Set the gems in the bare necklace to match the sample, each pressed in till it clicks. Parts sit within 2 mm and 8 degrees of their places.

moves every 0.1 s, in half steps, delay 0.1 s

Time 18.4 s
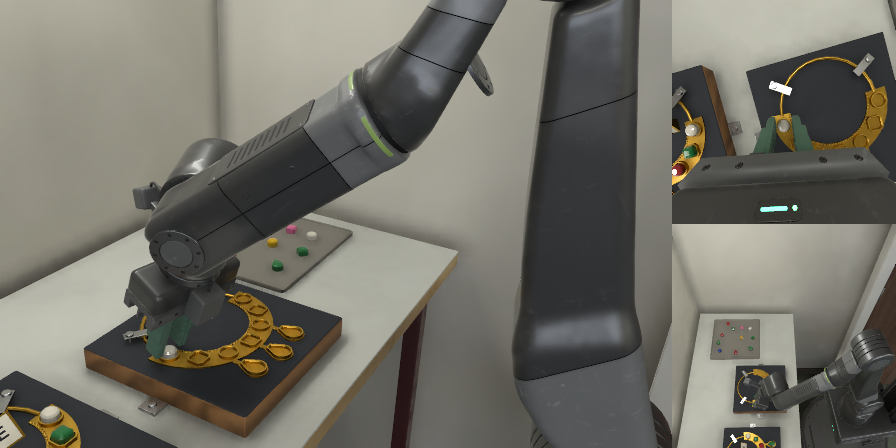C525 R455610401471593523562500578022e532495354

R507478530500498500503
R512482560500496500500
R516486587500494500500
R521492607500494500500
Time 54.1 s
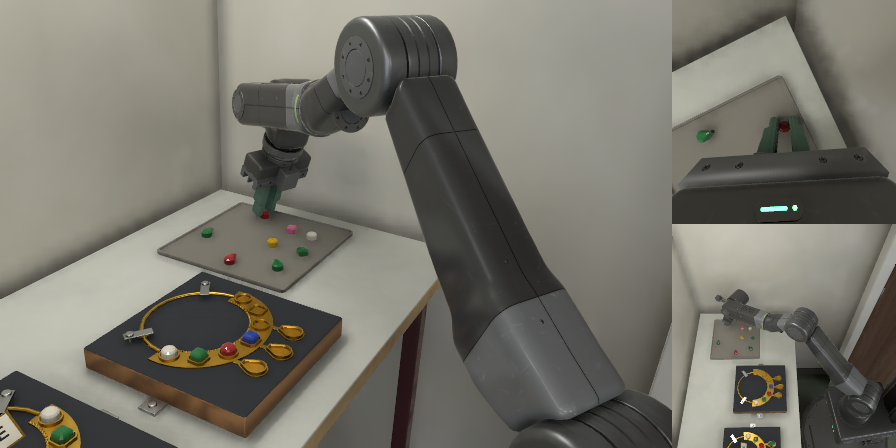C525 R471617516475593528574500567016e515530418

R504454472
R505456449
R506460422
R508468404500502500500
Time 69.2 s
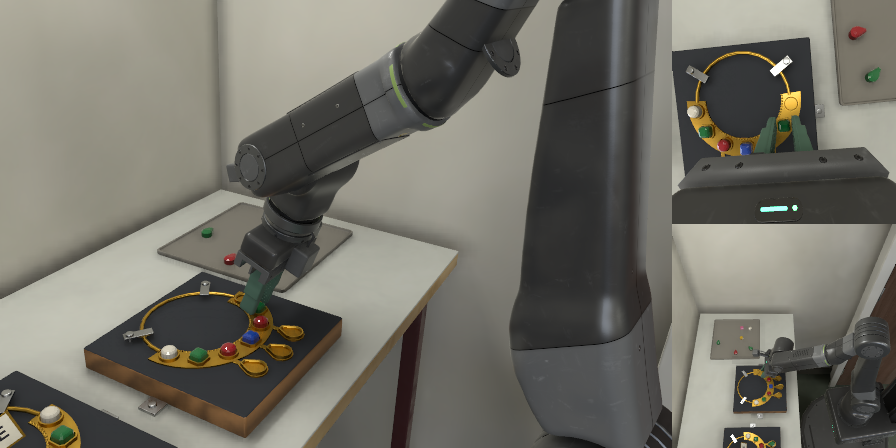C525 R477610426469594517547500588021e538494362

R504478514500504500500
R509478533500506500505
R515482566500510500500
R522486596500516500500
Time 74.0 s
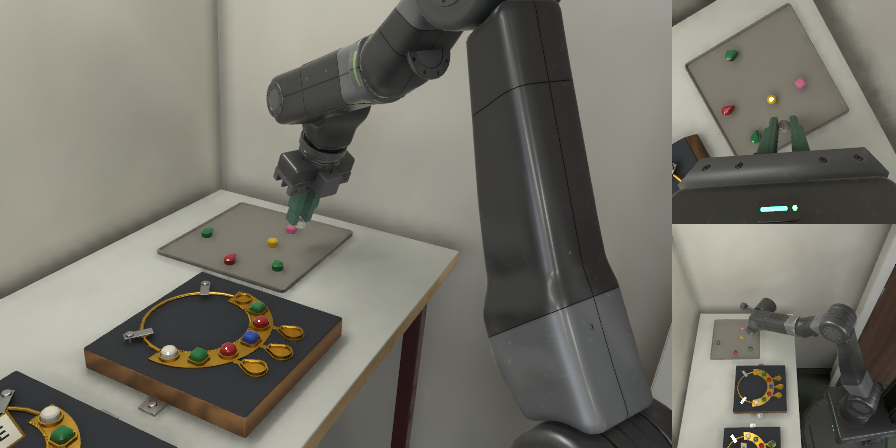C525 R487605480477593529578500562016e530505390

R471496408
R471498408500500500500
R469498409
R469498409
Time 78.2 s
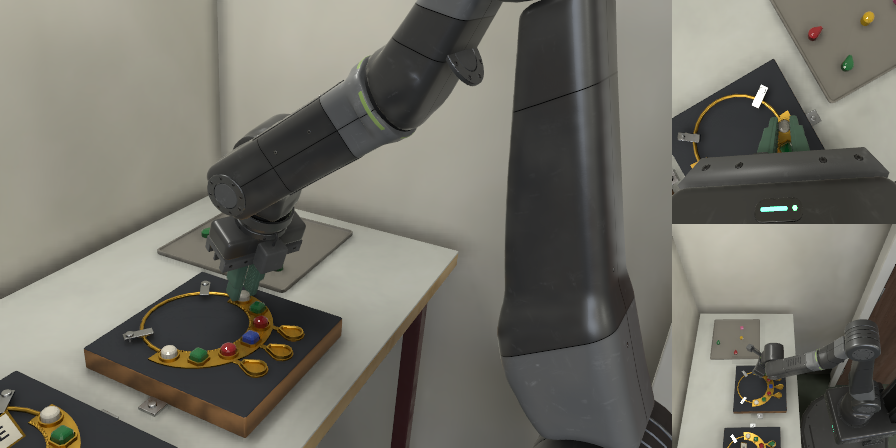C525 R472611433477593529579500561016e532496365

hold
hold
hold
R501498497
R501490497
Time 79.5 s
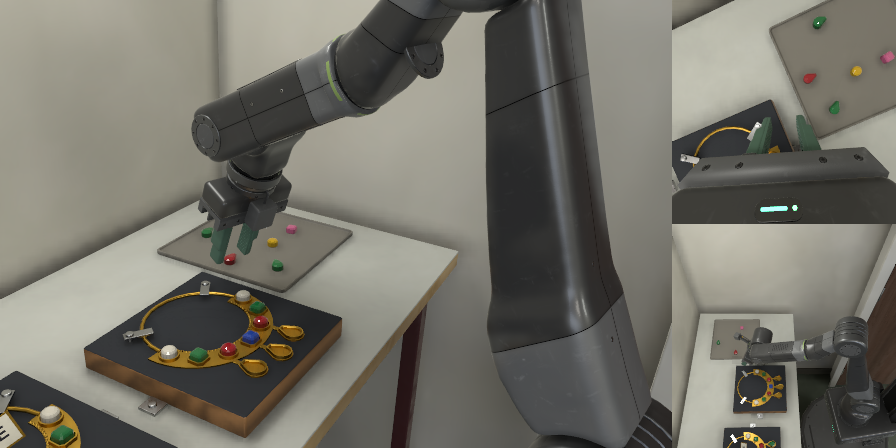C525 R465605451474593525571500571035e528499372

R466498593502480499500
R466502593502478499500
R466508593501480502500
R466516593501480502500
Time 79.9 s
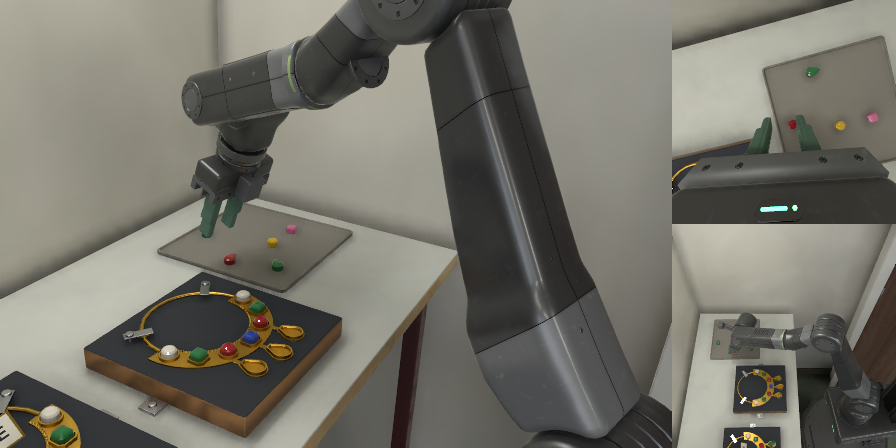C525 R456606474470593520557500582035e517510391

R467520590500480500500
R470524578500482500500
R476524562503486501500
R484518538503492501500
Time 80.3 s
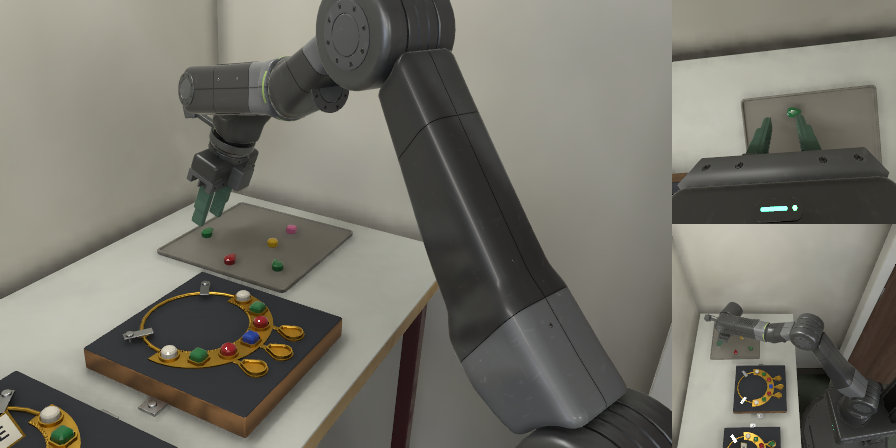C525 R449611491468593516546501589035e511521403

R495512518
R498504505501498502500
hold
hold
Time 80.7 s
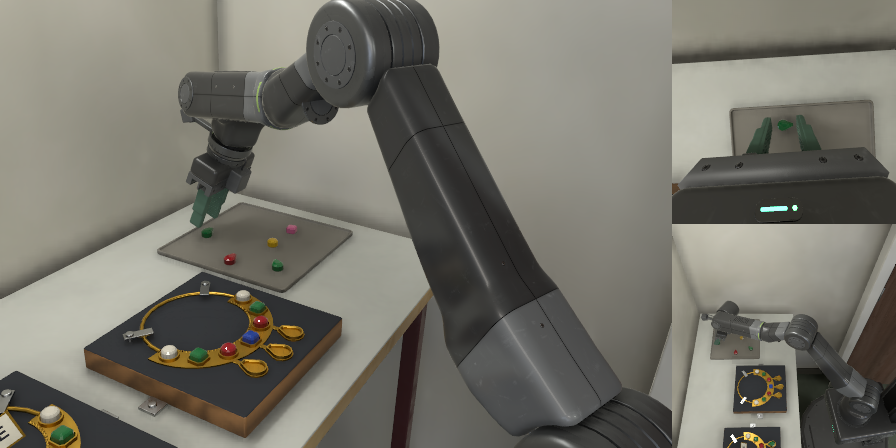C525 R448613495467593516543500590035e509526408

hold
hold
hold
R500496496
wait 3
R502508499
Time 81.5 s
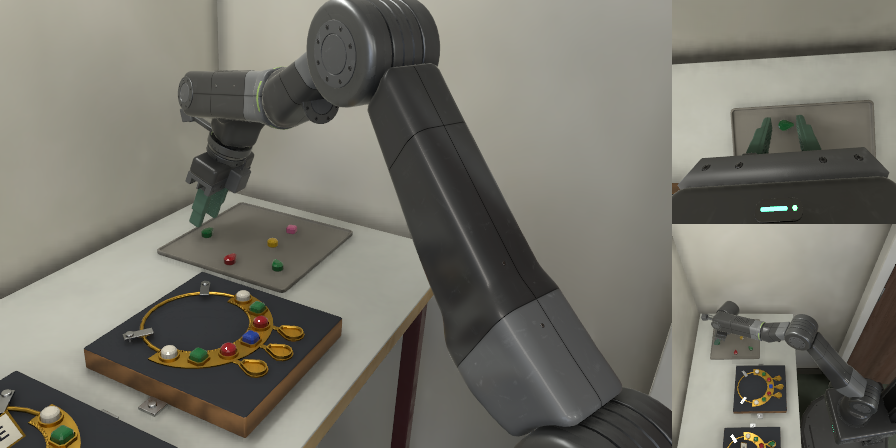C525 R448613494467593516543500590035e509526408

R504516498
R504520498
R502516499
R501510497
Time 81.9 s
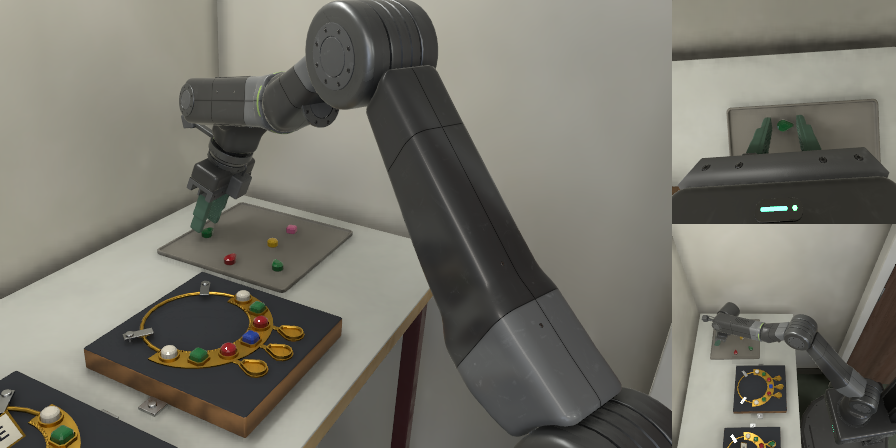C525 R448617495467593516543500590035e508527409

R501504497
hold
R501498497500502500465
hold
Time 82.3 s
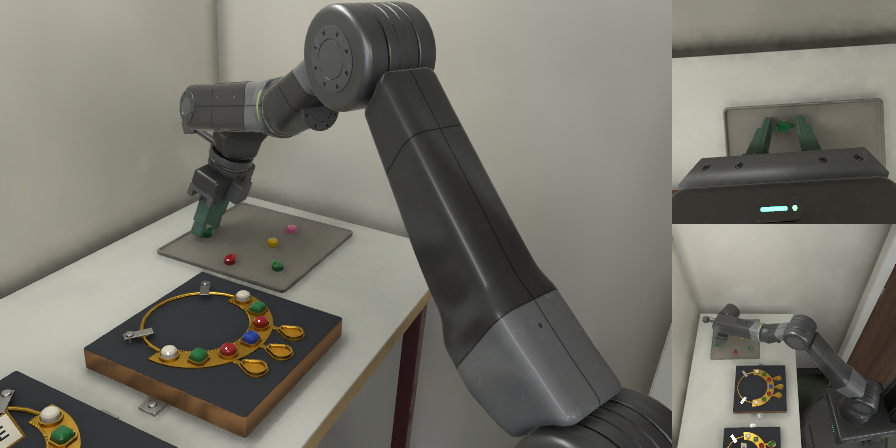C525 R448618495467593516544500590035e508527409

hold
hold
hold
hold
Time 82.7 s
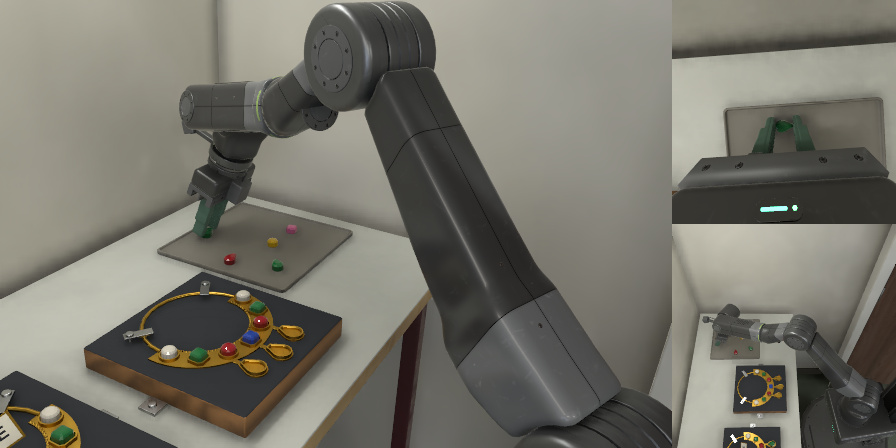C525 R448618495467593516544500590024e508527409

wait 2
R501480497500498500500
R504464489500496500500
R509454467502486499500
R515454442502476499500
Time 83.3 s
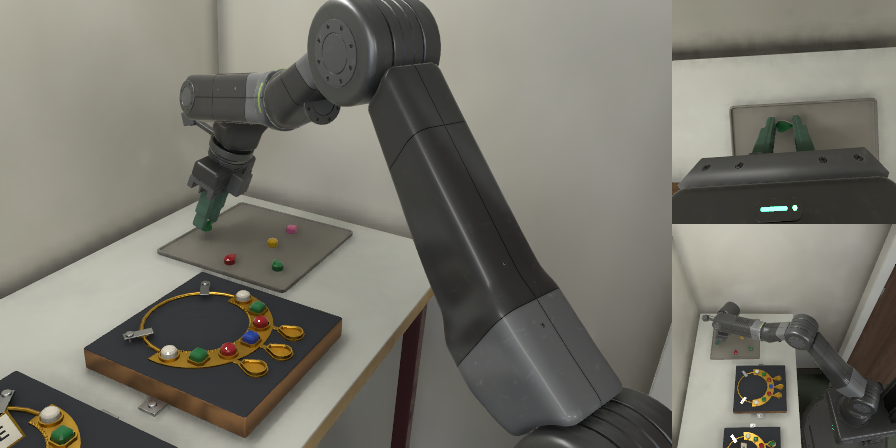C525 R449613493467593515542500591024e509525408

R525458411500462500500
R532466388497452499500
R536478378499446498500
R538490372500444500500
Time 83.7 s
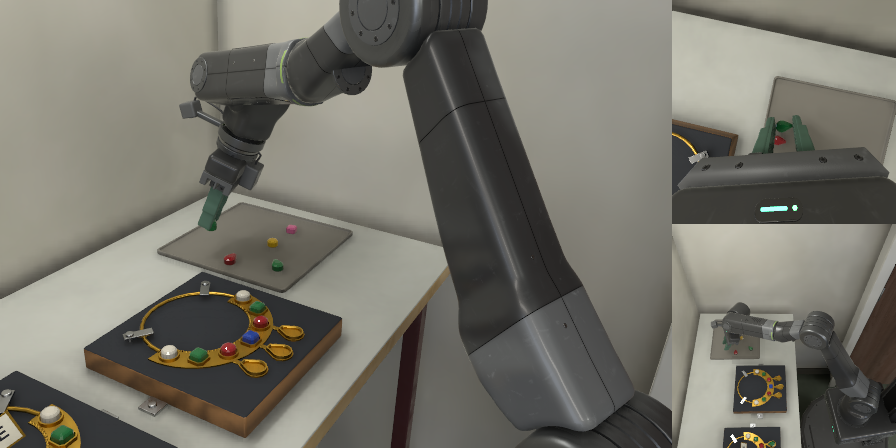C525 R454605473464593505513500599024e516514397

R540496372500444500500
R540498372499444498500
R538500372497444499500
R540500372497444499500
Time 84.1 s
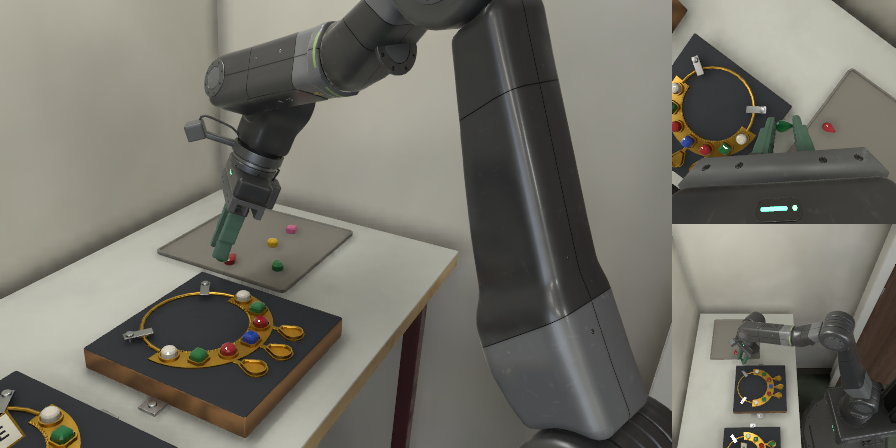C525 R463604446465593490471499596024e524504384

R542498371499444498500
R542498371500444500500
R541502373500444500500
R541506378499446498500
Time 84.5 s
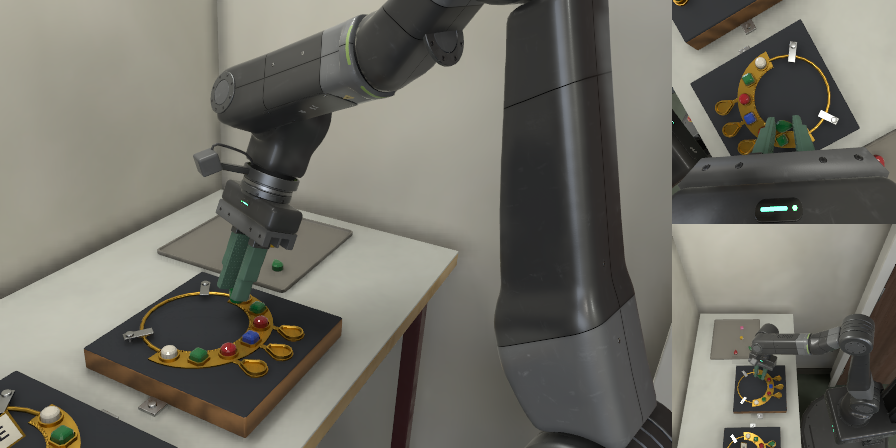C525 R472604418472593477434499575024e532497371

R536510391497452499500
R530514411497460499500
R520514442500474500500
R511510471500488500500
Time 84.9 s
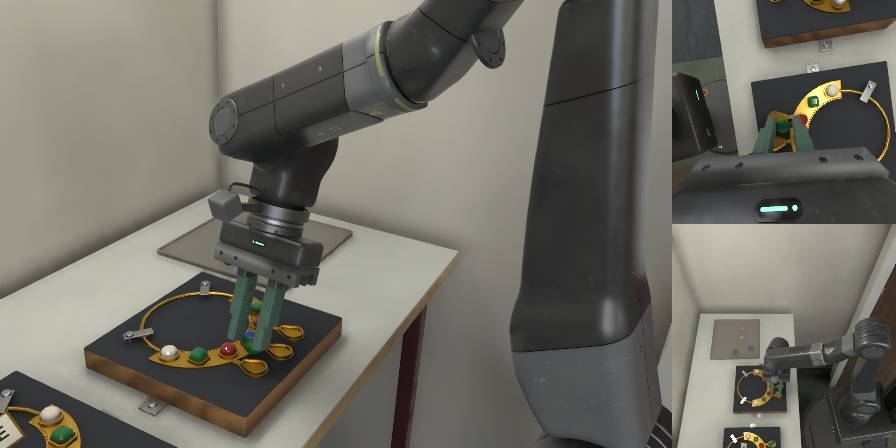C525 R479607397482593469413500550024e538494361

R504504489
R501502497500498500500
hold
hold
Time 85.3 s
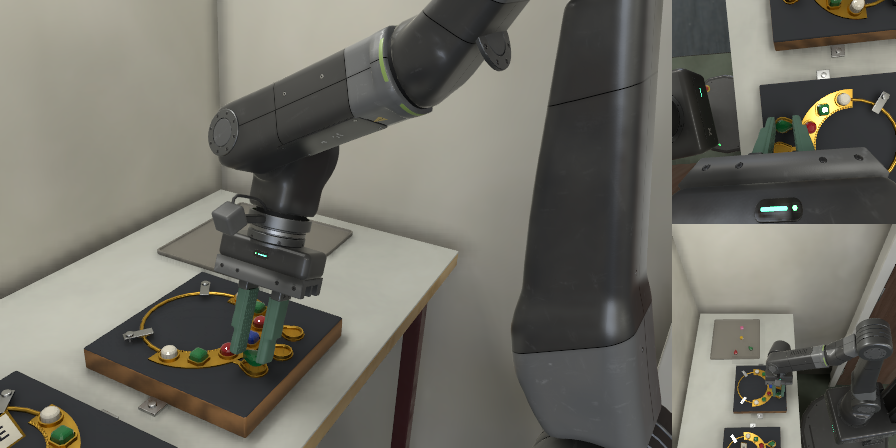C525 R480608394483593468412500547024e538494360

hold
hold
R500500500
hold
R500500500
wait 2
R502504499
R502508499
R500510500
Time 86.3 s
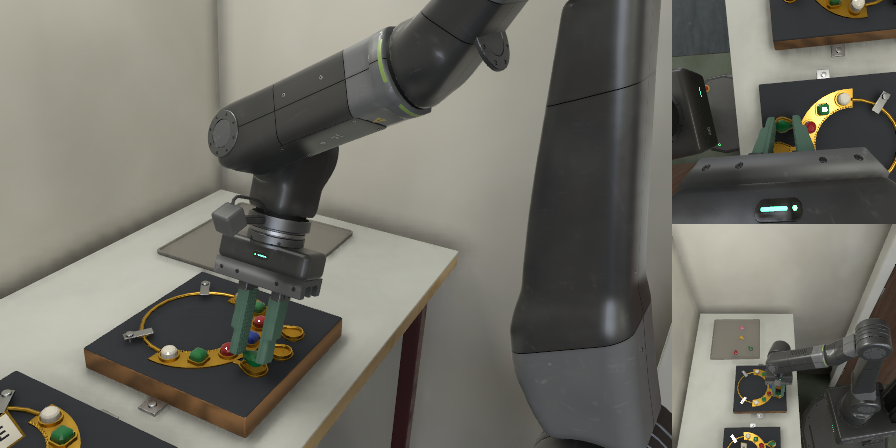C525 R480609395483593468412500547024e538494361

R500510500
R502516499
R502522499
R502530499
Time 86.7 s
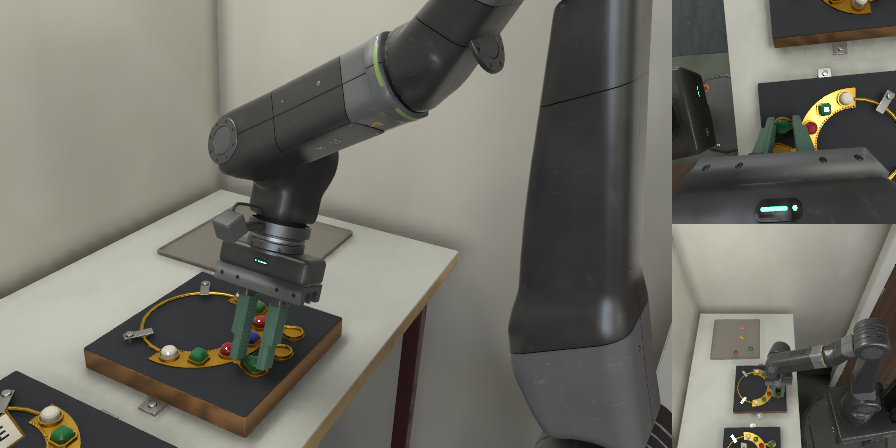C525 R480611395482593468412499547024e537494362

R500534500
R502534499
hold
hold
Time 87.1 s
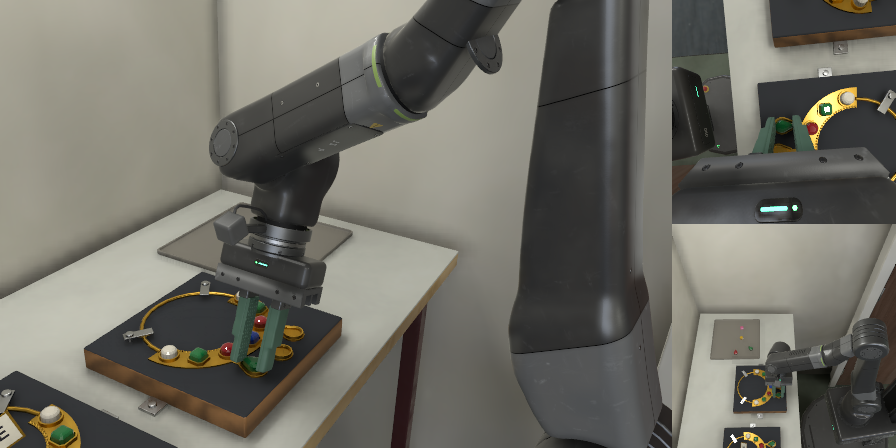C525 R480611395482593467412500547024e536494362

R500514500
R500500500
R502496499
hold
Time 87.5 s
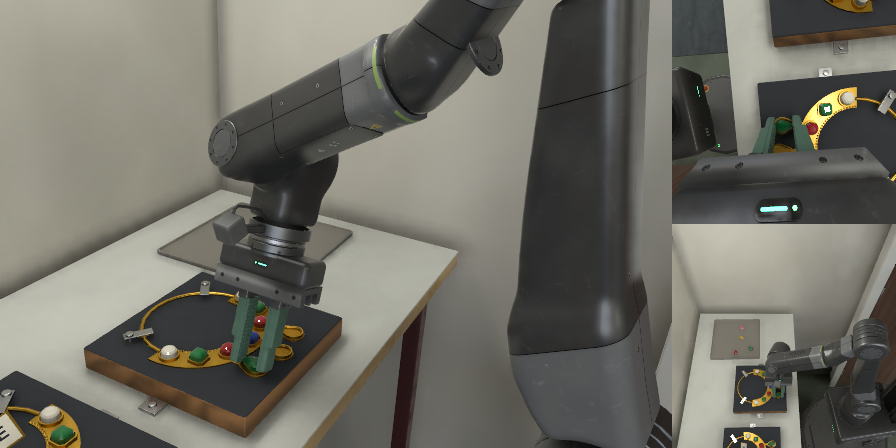C525 R480611395483593468412500547024e537495362

hold
R502498499
R500498500500498500510
R500500500500498500506
R502500499500500500500
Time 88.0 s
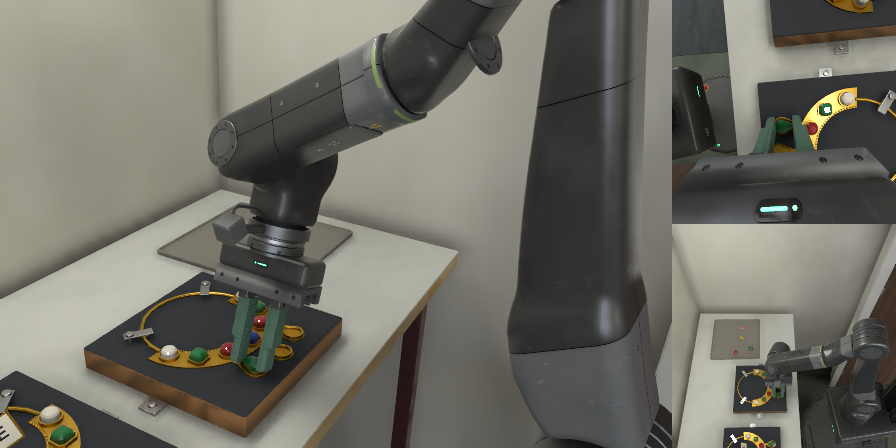C525 R480611395483593468411500546033e536494362

R502500499
R502498499
R500490500
R500482500500502500500
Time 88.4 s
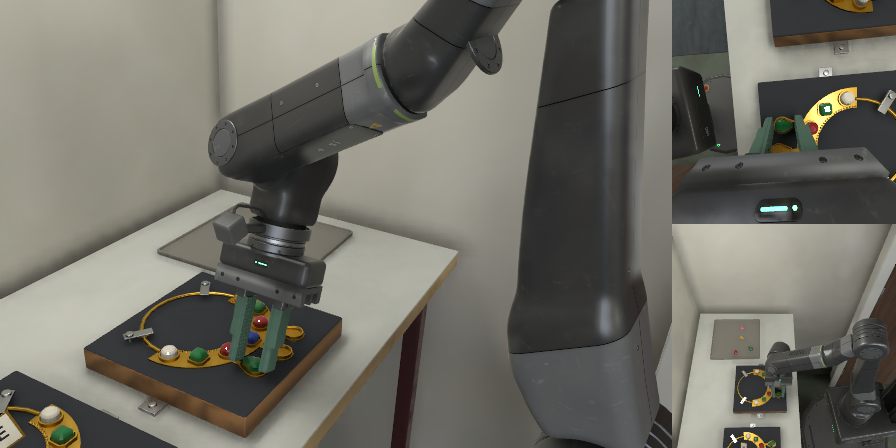C525 R480611395483593468411500546030e536494362

R497480512500508500500
R492478530500518500504
R484480560500534500500
R478486585502548499500
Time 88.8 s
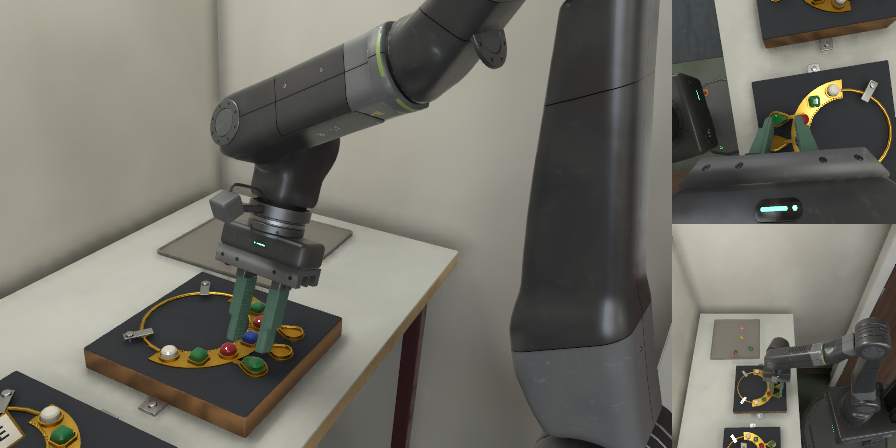C525 R478606402479593470419500559030e538494362

R473492605502558499500
R473496614502564499500
R473498618500568500500
R471500619500568500500
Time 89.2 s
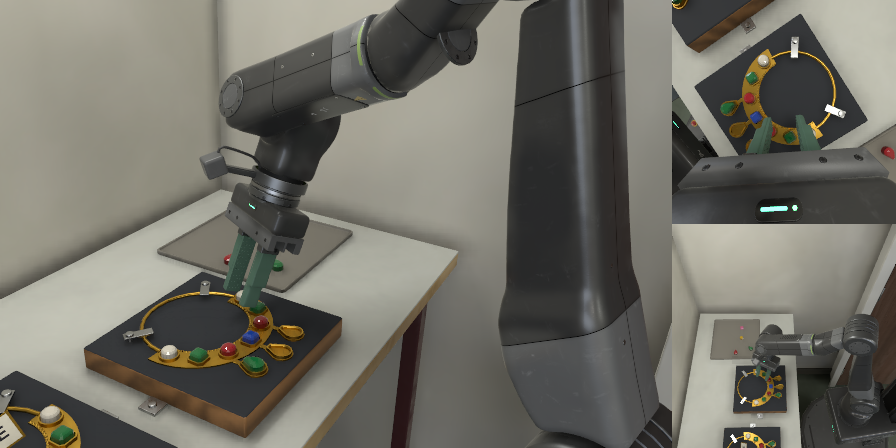C525 R472605423470593482449500586034e534496369

R473504618502568499500
R473508618502568499500
R473516618502566499500
R474522616502564499500
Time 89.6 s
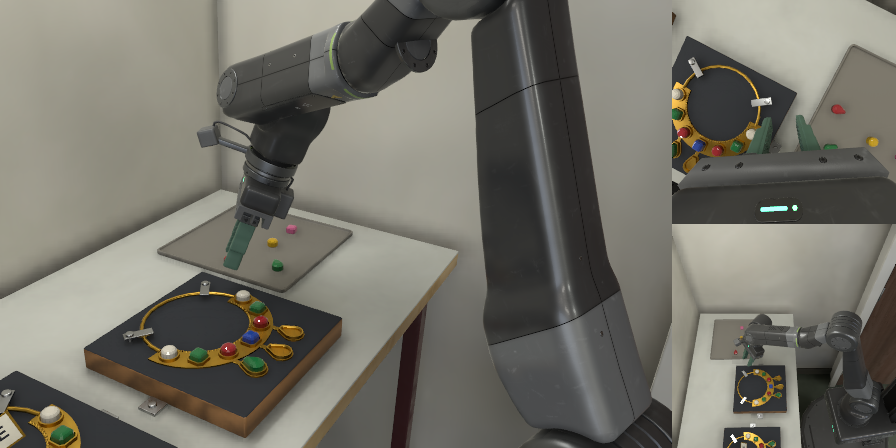C525 R466606449465594498498501600034e528501380

R478526600502558499500
R484526580502548499500
R490520551502530499500
R496512524502516499500
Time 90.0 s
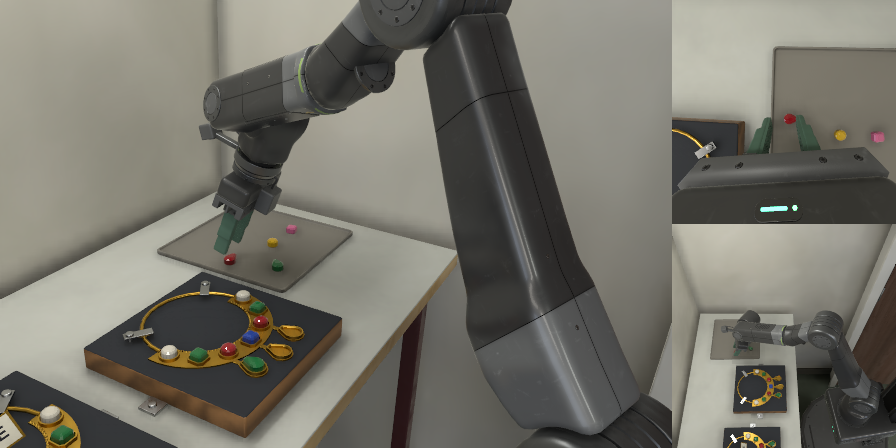C525 R461612471469594512538501592034e519510393

R499506507
hold
hold
hold
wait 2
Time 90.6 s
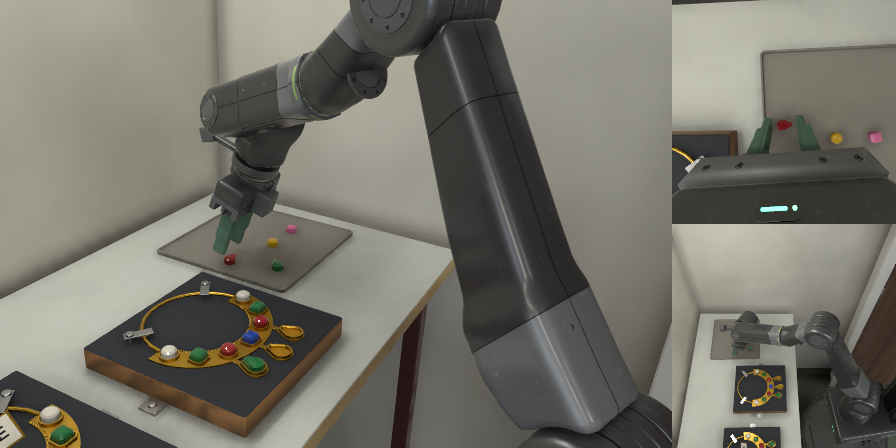C525 R461613472469594514541500591034e518511394

R500496496
hold
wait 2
R504508498
R504516498
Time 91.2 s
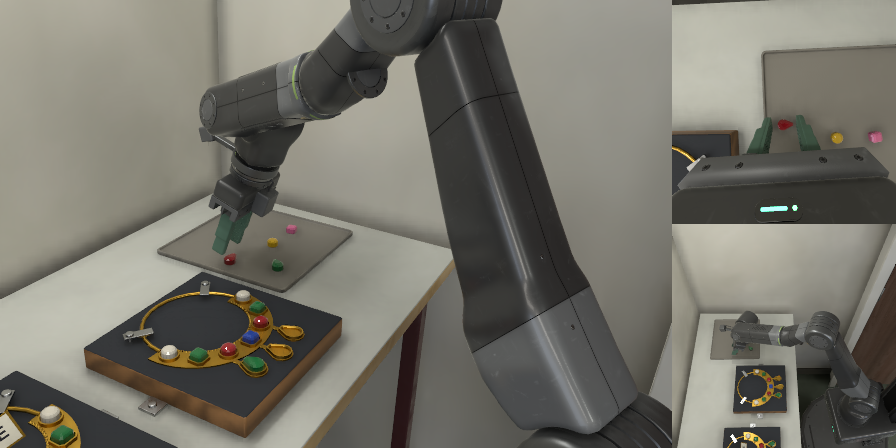C525 R461614472469594514541500591034e518511394

R502518499
R503516497
R503510497
R501504497
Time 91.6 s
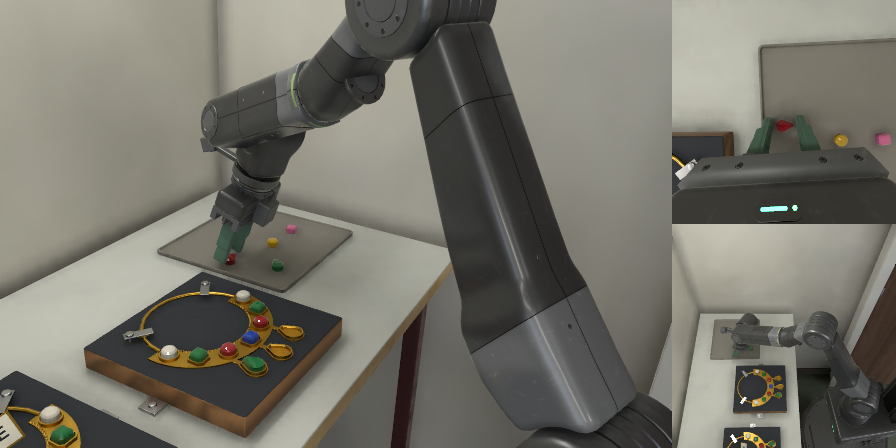C525 R461617472469594514541500591034e517512395

R501500497501500502500
hold
hold
R500498500500500500466
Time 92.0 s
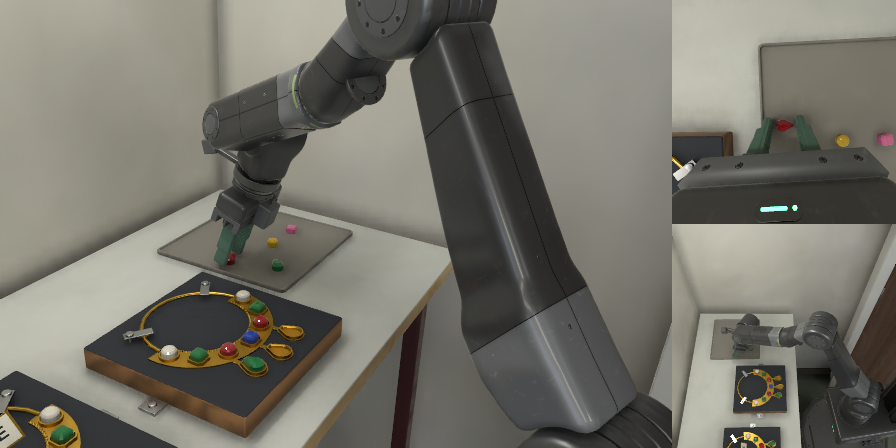C525 R462618471468594514541500591034e517512395

hold
hold
hold
hold
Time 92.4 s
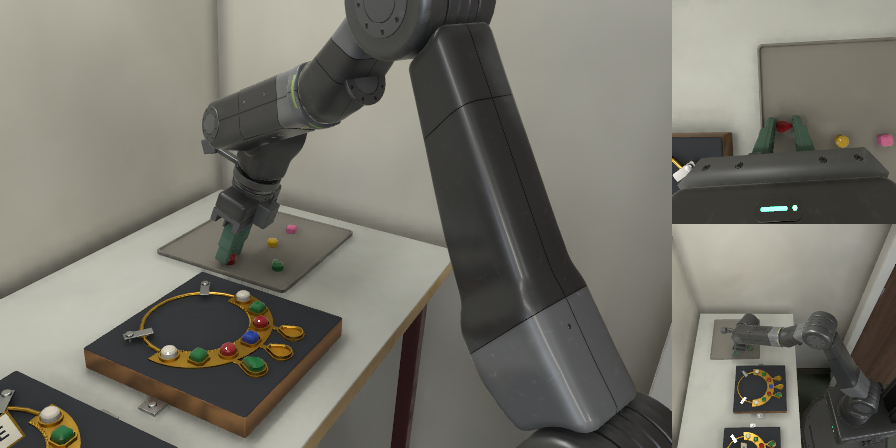C525 R461618472469594514541500591024e517512395

R501498497
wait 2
R502480495
R504462489500496500500
R510454469500482500500
R519456445500466500500
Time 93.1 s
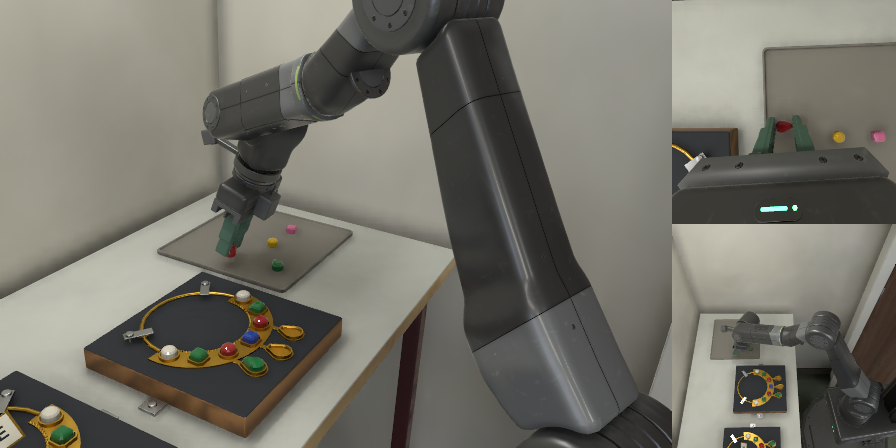C525 R462613470468594513538500592024e518510393

R528460417500448500500
R535468394500434500500
R538480381500428500500
R541490378499426498500
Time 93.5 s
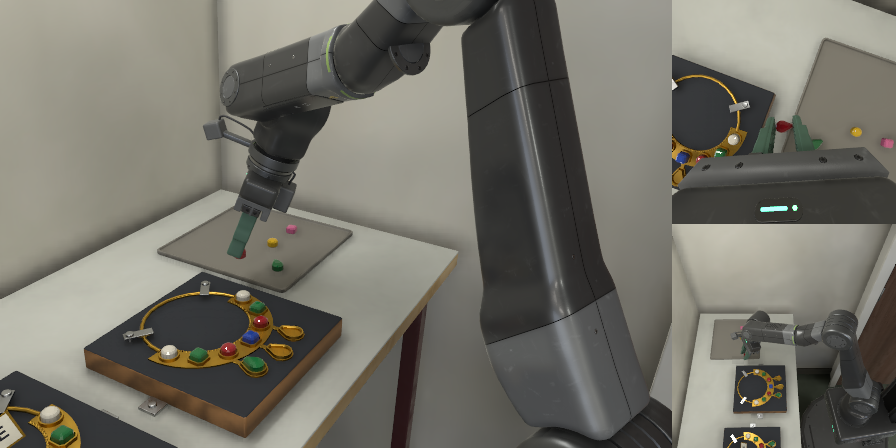C525 R468605451465594500497499600024e527503383

R542496377499424498500
R545498378500424500500
R545500378500424500500
R544502381497426499500
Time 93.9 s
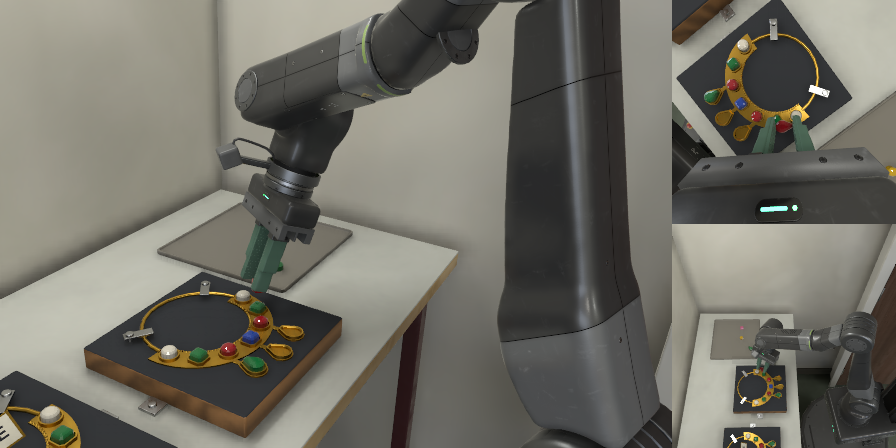C525 R479605422472594480438499579024e536496369

R538508397497436499500
R532516417499448498500
R521518446499466498500
R512514473500482500500
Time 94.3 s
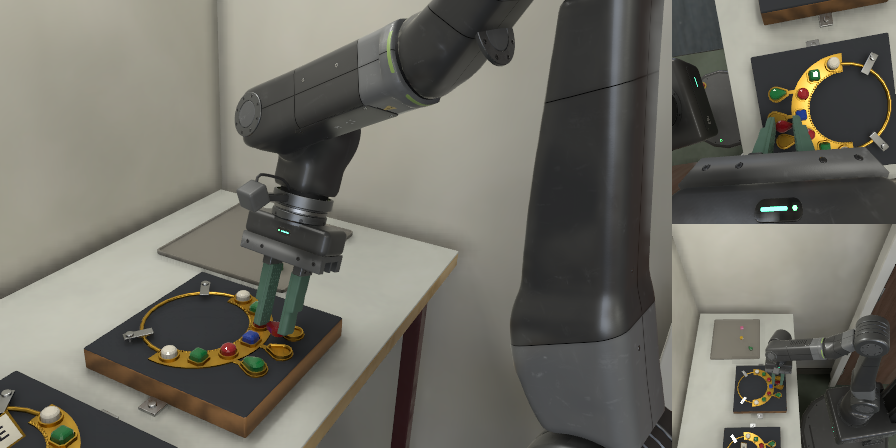C525 R486607404483594470413500549024e539494363

R506508489
R503502497500498500500
hold
hold
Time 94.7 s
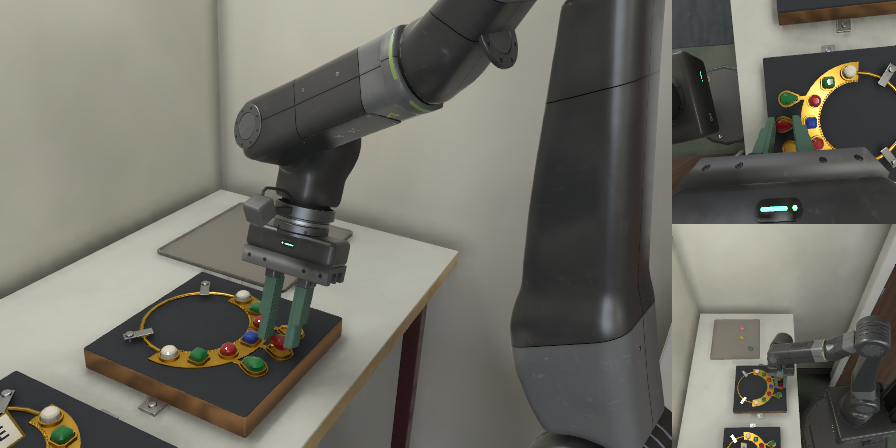C525 R487609402484594470411500546024e539494363

hold
hold
R500500500
R498500501
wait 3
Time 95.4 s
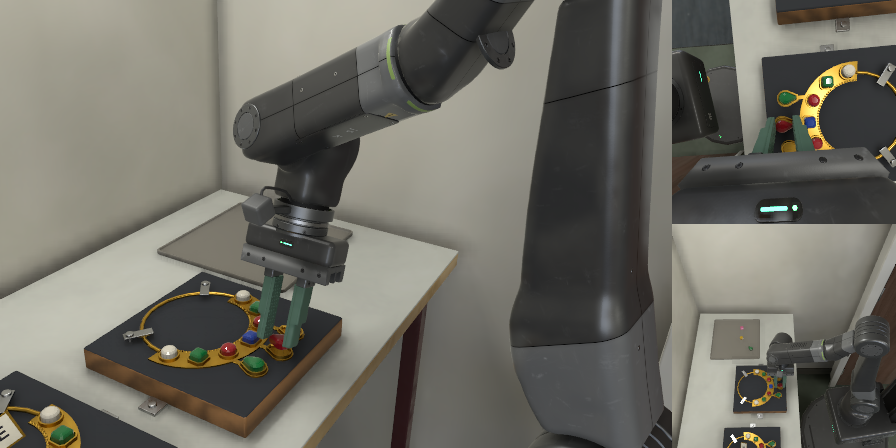C525 R486609403484594470411500546024e539494363

R501504497
R501508497
R499510498
R499510498
R501514497
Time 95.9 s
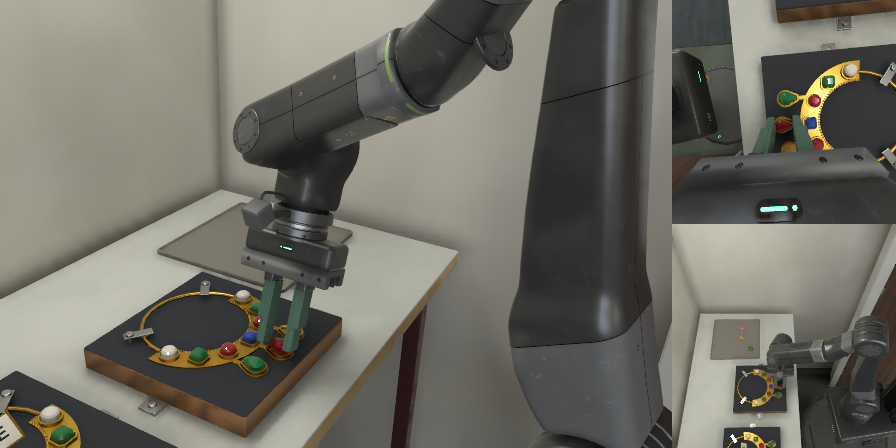C525 R486610403484594470411500546024e538494364

R502520499
R502526499
R502532499
R499532498
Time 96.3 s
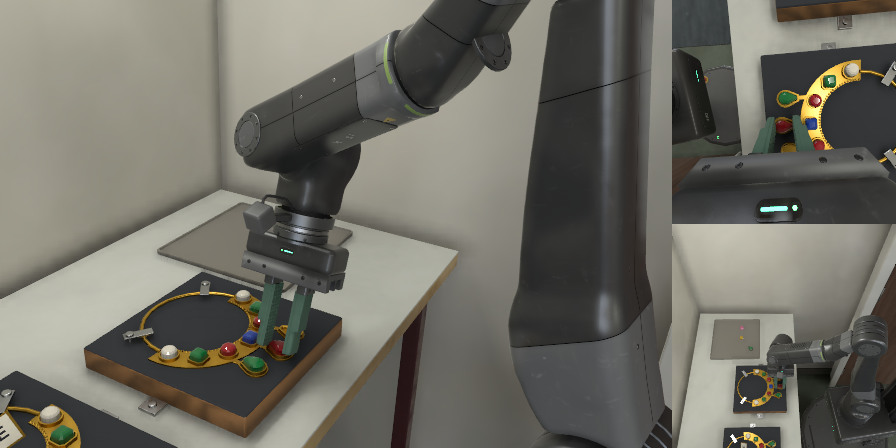C525 R486611402483594470411499546024e537494364

hold
hold
R499514498
R499500498
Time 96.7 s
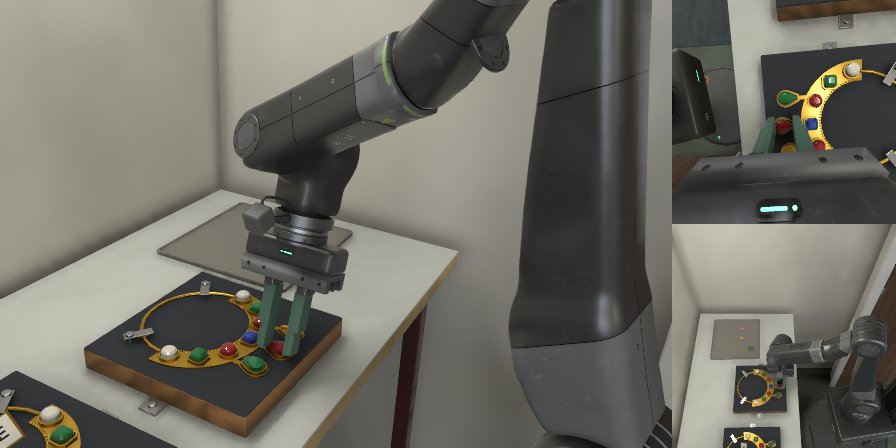C525 R486611403484594469411500546024e537495364

R500496500
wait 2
R500498500
R500500500500500500510
R500500500500500500506
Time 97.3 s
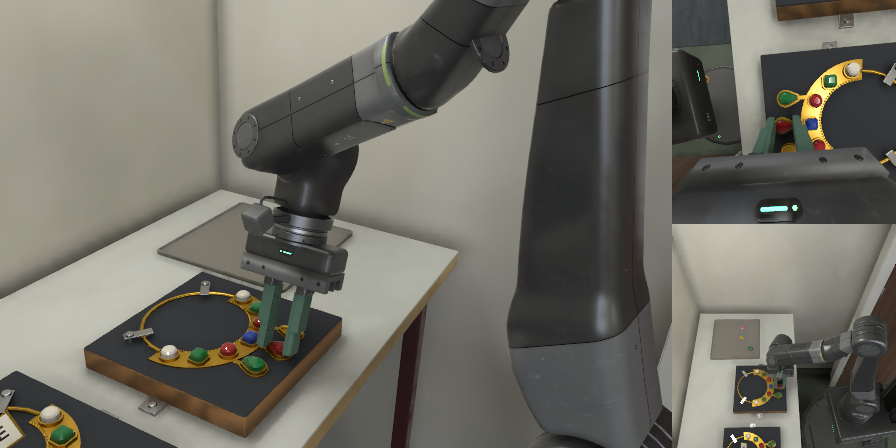C525 R486611402484594470411500546024e537495364

hold
hold
hold
hold
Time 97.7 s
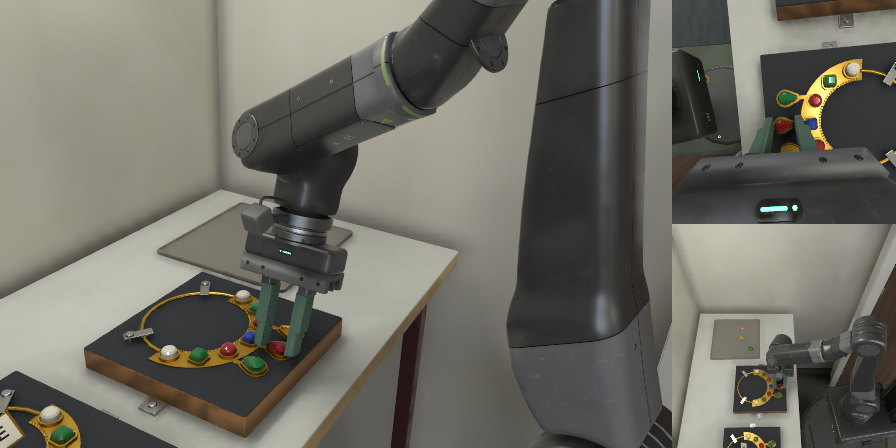C525 R486611403484594470411500546030e537495364

R501498497
R501490497
R500484500
R499480512502504499500
R499478527504508498504
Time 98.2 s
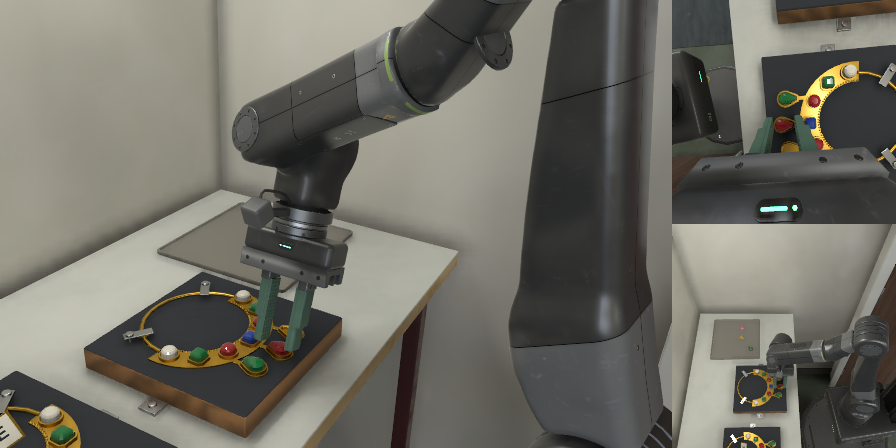C525 R486608404484594470412500547030e539494363

R497482552507516497500
R494486573508524494500
R493492589510528493500
R492496598513530490500
